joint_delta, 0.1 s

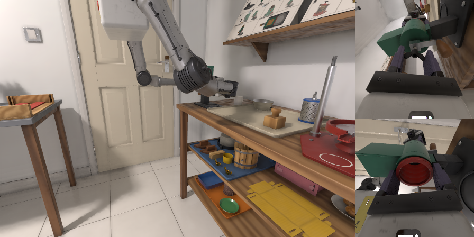R joints 22 17 -42 75 122 -62 -24, 455 10 864, -9 100 0, 25 2 -97, 77. L joints 5 16 -3 83 107 -85 148, 442 168 864, 9 -100 1, 48 3 -87, 45. Torso joints 406. Base. Camera -23 -861 953, 29 91 -29, 95 -30 0

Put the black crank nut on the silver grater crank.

R501497498498499502501490 L502495494504492508500490 B500500500
